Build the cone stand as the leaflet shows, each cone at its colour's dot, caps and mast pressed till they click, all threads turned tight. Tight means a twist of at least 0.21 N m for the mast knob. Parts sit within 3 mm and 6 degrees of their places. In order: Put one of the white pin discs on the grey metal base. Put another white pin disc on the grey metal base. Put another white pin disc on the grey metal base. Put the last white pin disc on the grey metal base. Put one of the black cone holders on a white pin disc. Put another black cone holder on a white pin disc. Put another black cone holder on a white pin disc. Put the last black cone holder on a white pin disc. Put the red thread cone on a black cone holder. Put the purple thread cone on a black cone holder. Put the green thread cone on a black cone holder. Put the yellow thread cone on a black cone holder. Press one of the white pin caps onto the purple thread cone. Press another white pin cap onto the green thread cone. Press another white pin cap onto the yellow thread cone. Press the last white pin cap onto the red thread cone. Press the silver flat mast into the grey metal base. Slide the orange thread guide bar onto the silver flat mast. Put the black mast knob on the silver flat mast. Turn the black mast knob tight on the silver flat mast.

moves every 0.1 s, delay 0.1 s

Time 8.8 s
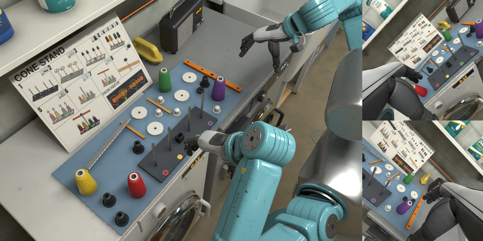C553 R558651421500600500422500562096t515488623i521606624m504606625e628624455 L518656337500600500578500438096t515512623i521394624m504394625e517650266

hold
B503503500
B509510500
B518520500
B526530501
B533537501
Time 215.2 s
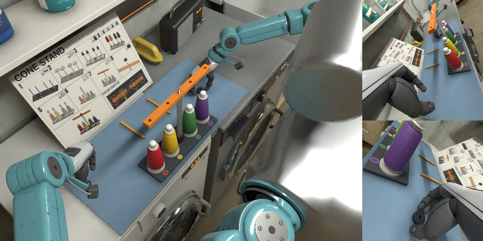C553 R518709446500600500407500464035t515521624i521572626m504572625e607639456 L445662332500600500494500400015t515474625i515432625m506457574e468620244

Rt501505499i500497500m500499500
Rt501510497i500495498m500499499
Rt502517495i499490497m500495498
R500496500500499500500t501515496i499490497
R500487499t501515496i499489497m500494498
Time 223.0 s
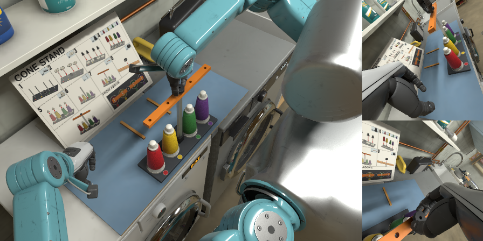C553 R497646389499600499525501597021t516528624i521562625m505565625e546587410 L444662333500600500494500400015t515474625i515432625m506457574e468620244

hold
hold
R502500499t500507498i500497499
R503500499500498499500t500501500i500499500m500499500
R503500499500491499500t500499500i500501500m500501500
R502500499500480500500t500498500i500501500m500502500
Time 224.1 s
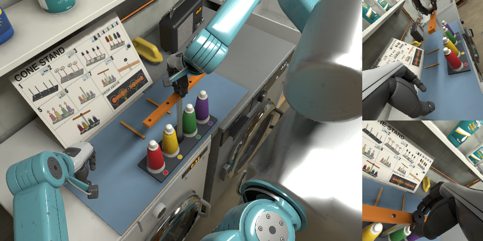C553 R498646388500600500452500588031t516523624i522569625m505570625e555583419 L445662332500600500494500400015t515474625i515432625m506457574e469620244

R500500500500443500500i500502500
R500500500499443500500
R500500501499443500500
R500500501499445500500m499500500
R499500501499447500500e514529520
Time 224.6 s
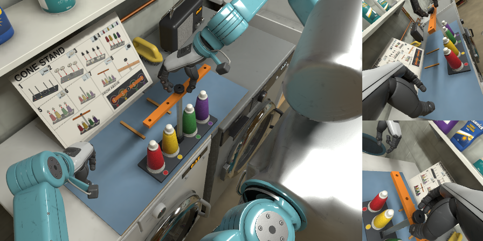C553 R498646389500600501400500504036t515521624i521573625m505572625e570595441 L445662332500600500494500400015t515474625i515432625m506457574e469620244

R499500500499449500500
R499500500499450500500e495526507
R499500501500448500500
R499500500500445500500
R500501500500443500500e466520484
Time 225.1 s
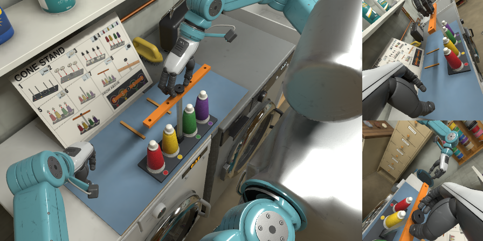C553 R498645389500600500437500422036t515521624i521573625m504572625e571609447 L445662332500600500494500400015t515474625i515432625m506457574e469620244

R500501500500442500500
R500500499500447500500
R500500499500456500500
R500500500501470500500
hold
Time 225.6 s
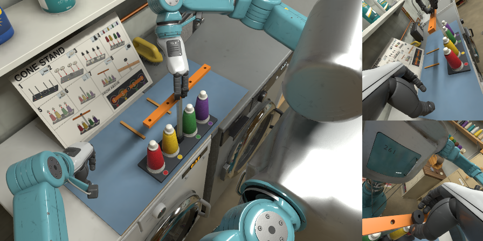C553 R498646388500600499522499402036t515521624i521573625m504572625e553617437 L445662332500600500494500400015t515474625i515432625m506457574e468620244

R500500500501496500500
hold
R500500500
Rt500503500i500499500m500498500
R500500500501502500500t500509500i500493500m500492500
R500500500501505500500t500511500i500490500m500490500e503496503
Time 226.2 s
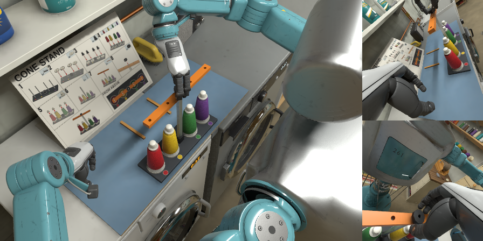C553 R498646389500600499529499404036t515521624i521573625m504572625e550617434 L445662332500600500494500400015t515474625i515432625m506457574e468620244

R500500500500514500500t500505500i500490500m500496500
R500500500500526500500t500499500i500501500m500496500
R500501500500540500500t501505498i499499499m501500500e529497525
R500501501500550500500t502512497i499496498m500499499
R501500501499555500500t503515496i499493498m500498499e539484524
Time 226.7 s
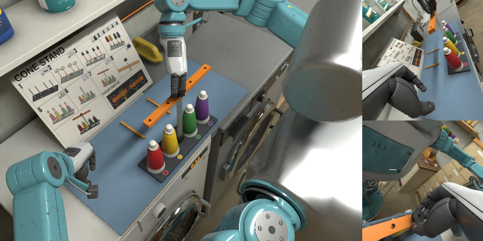C553 R498646389500600501493501400024t514526625i521567625m504564625e558616440 L445662332500600500494500400015t515474625i515432625m506457574e468620244

R501499500499555500500m500497499
R501499499499553501500i500492498m500496499e531466508
R500499498500551501500
R500499499500549501500
R500499499500549500500e502463485
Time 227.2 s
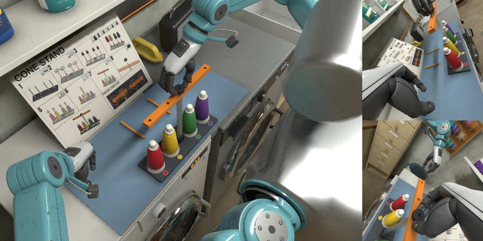C553 R498646389501600500414501448021t514529624i521566625m504564625e574602447 L445662333500600500494500400015t515474625i515432625m506457574e468620244

R500499498500550500500
R499500498500553501500
R499500499501555501500e476468462
R499499499501557500500
R499499499501557500500
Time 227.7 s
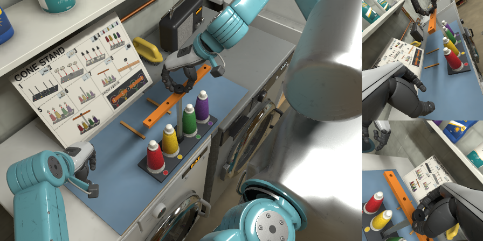C553 R498646389500600499407501537021t514529624i522566625m504564625e569585435 L445662333500600499494499400015t515474625i515432625m506457574e468620244

R499499500501557500500e469485453
R499499500501557500500
R498499500502557500500e468506462
R498499500502552500500e467524478
R499499500501544500500e472528487
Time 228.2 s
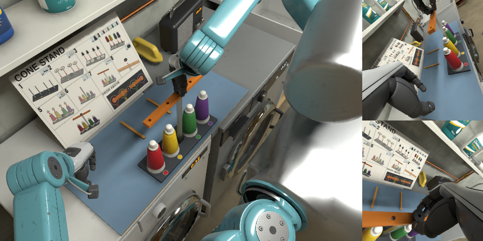C553 R498646388500600499482501598021t514529624i522566625m504563625e553580413 L445662332500600500494500400015t515474625i515432625m506457574e469620244

R499499501500531500500
R499499501501515499500t505512497
R499499501501505499500
hold
R499499501
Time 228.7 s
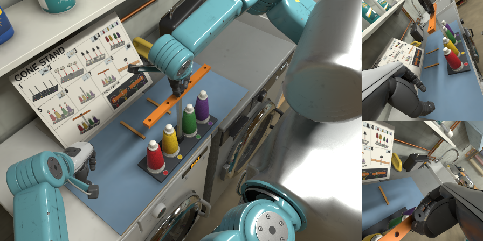C553 R498646388500600500528500596021t515529624i522566625m504563625e545588409 L445662332500600500494500400015t515474625i515432625m506457574e468620244

R499499501500499500500t503510498i499494499m500498499
R499499501500492500500t501504499i500498499m500499499
R499499501500481500500t500499500i500501500m500501500
R498499501500466500500t500499500e515490516
R499500501500452500500t500498500i500502500m500502500e524484522
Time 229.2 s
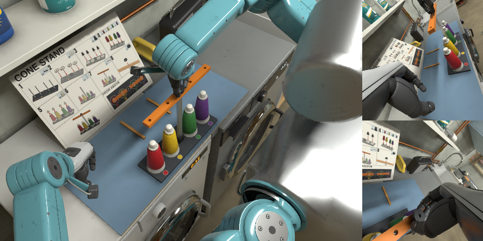C553 R498646388500600500516500599023t515528624i521567625m503564625e546587411 L445662332500600500494500400015t515474625i515432625m506457574e468620244

R500500500500444500500t500498500i500503500m500503500
R501500500500443500500t499495500i500505500m500506500
R500500500500443500500m500506500
R500500501500443500500i500502500
R500500500499443500500t500499500m501502500
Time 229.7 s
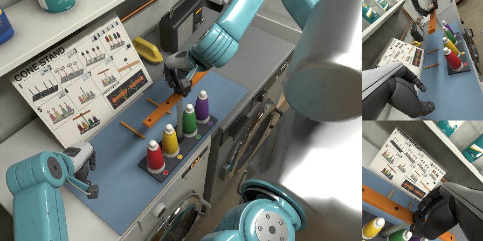C553 R498646388500600500429500570033t515522624i521572625m503570625e560586428 L445662332500600500494500400015t515474625i515432625m506457574e469620244

R500500500499443500500
R500500501499445500500
R500500501499447500500e516530522
R499500501499449500500
R499500501499450500500e496527508
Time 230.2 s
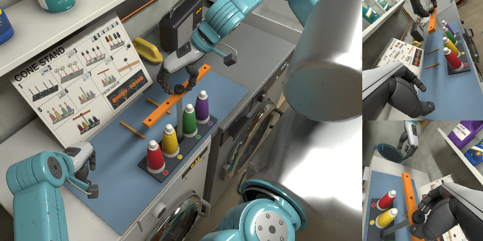C553 R498646388500600501403500477036t515521624i521572625m504572625e573601446 L445662332500600500494500400015t515474625i515432625m506457574e469620244

R499500501500449500500
R500500500500445500500e476524493
R500501500500443500500
R499501499500442500500
R500501499500446500500
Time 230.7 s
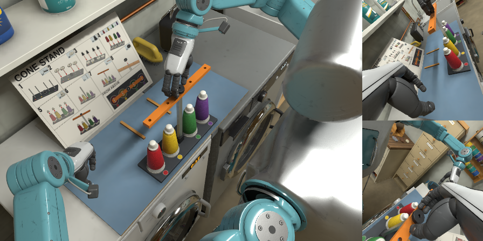C553 R498646389500600500462500408036t515521624i521572625m504572625e565614445 L445662332500600500494500400015t515474625i515432625m506457574e469620244

R500500499500455499500e466502471
R500500500501469499500
R500500500501484500500
hold
hold
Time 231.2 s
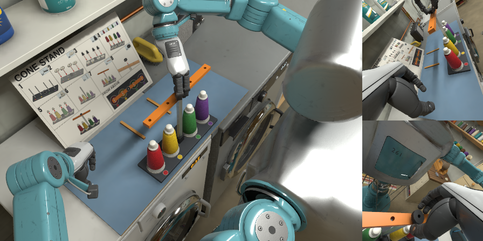C553 R498646388500600499529499404036t515521624i521572625m504572625e550617434 L445662332500600500494500400015t515474625i515432625m506457574e469620244

hold
R500500500501502500500t500503500i500499500m500499500
R500500500501504500500t500508500i500493500m500493500
R500500501501514500500i500492500m500492500
R500500500500526500500t501504499i500498500m500499500
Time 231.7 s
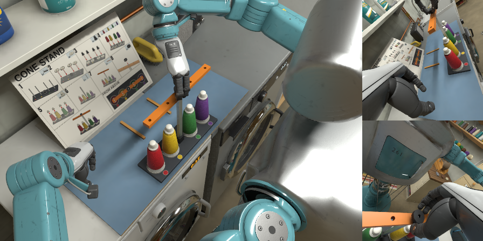C553 R498646388500600500527500404031t515524624i521570625m504570625e551617434 L445662332500600500494500400015t515474625i515432625m506457574e469620244

R501500500500540500500t501507498i499498499m500501499e531494526
R500500501500550500500t502511497i499495498m500500499
R500500500500555501500t501511497
R501500499499556501500t502509498
R500499499499553501500t502510498i500493499m500498500e530467508
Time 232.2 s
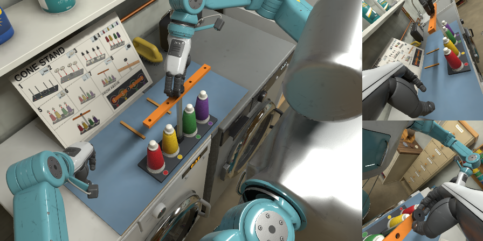C553 R498646389501600502456502410022t514529624i521567625m504566624e566613445 L445662333500600500494500400015t515474625i515432625m506457574e469620244

R500499499499550500500
R500499499499549500500t503511498m500498500e512460491
R500500499499549500500t503512497i499492498m500498500
R499500499500550501500
R499500499500554500500
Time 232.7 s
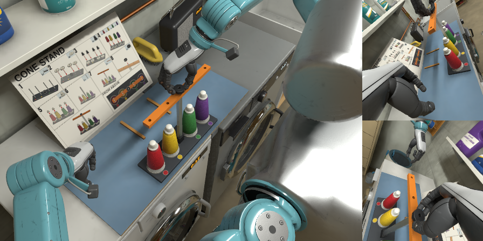C553 R498646389501600500402501480021t514529624i521567625m504565624e575595444 L445662333500600500494500400015t515474625i515432625m506457574e469620244

R499500499500556500500e475468462
R498500500500557500500
R498500500501557500500
R498500500501557500500e468486452
R499500500501557500500
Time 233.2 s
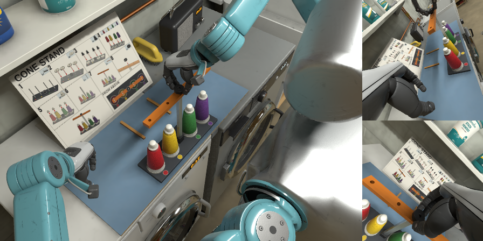C553 R498646389500600499429501570021t513529624i521566625m504564624e562581426 L445662332500600500494500400015t515474625i515432625m506457574e469620244

R499500500501557500500e468507463
R499500500500553499500e467525479
R499500500500544499500e472529488
R499500501500531499500t505512497i500493498
R500500500501516499500
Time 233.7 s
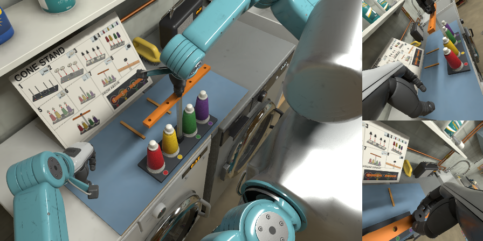C553 R498646388499600500514501599021t513529624i521566625m504564625e547586411 L445662332500600500494500400015t515474625i515432625m506457574e468620244

hold
hold
hold
R499499501499491499500t503507498i500496499
R499499501499480499500t500501500i500499500m500499500
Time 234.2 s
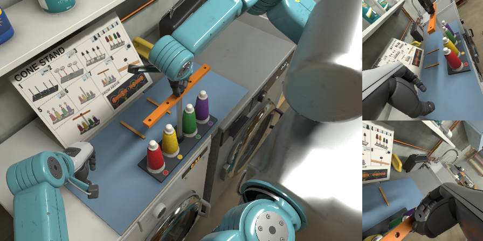C553 R498646388499600501528499596021t513529624i521566625m504564625e545588409 L445662332500600500494500400015t515474625i515432625m506457574e468620244

R499500501499464499500t500499500i500501500m500501500e516490517
R500500501500451499500t500499500i500502500m500502500e524485523
R501500500500444499500t500499500i500503500m500503500
R501500500500442499500t499499500i500503500m500503500
R501500500499442499500t500496499i500504500m500505500
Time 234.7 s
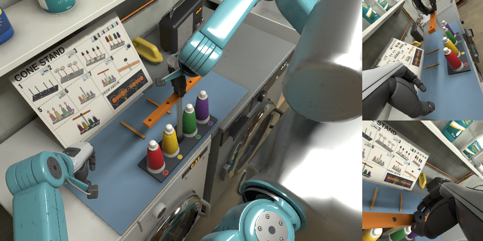C553 R497646389500600500462500592027t514525624i521568625m504566625e554584419 L445662332500600500494500400015t515474625i515432625m506457574e469620244

R500500501499443500500t501495499
R500500500499443500500t501496500m500503500
R501500500500443500500
R500501501500444500500t501500500e523530529
R500501501499447499500t501501500
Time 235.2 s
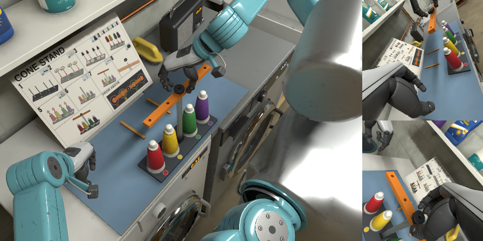C553 R498646388500600501401500514036t514521624i521572625m504572625e570595441 L445662332500600500494500400015t515474625i515432625m506457574e469620244

R499500501499449499500
R499500500499449500500e495529508
R499500501499448500500
R500500500499446500500
R500500500500444500500e466521484
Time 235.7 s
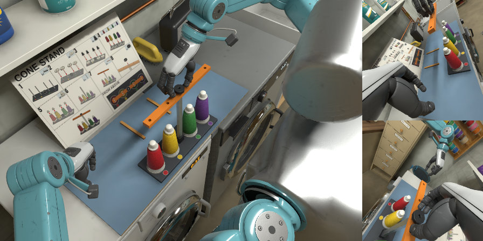C553 R498646389500600501430500429035t515521624i521572625m504572625e571610447 L445662332500600500494500400015t515474625i515432625m506457574e468620244

R500501500500442500500
R500500499500447500500
R500501499500456499500e468502472
R500500500501470499500
R500500500501485500500
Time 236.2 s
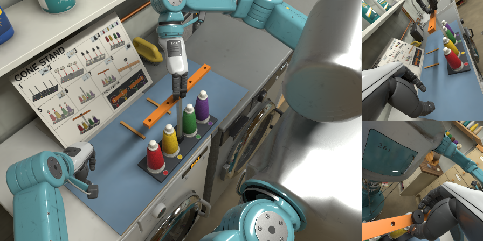C553 R498646388500600499516499401035t515522624i521572625m504572625e553617437 L445662332500600500494500400015t515474625i515432625m506457574e468620244

hold
hold
hold
R500500500501502500500t500502500i500498500m500498500
R500500500501505500500t500508500i500493500m500492500
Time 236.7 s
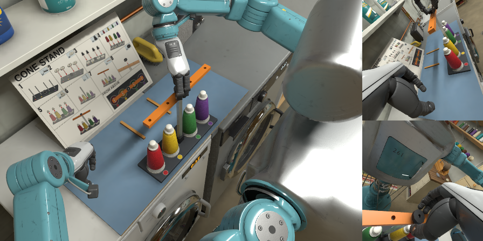C553 R498646389500600499529499404035t515522624i521572625m504572625e550617434 L445662332500600500494500400015t515474625i515432625m506457574e468620244

R500500500500514500500t500503500i500497500m500498500
R500500500500526500500t500504500i500498500
R500500501500540500500t501508498i500496499m500499499e529496525
R500500501500550500500t501513497i500493498m500496499
R501500500500555501500e539483524
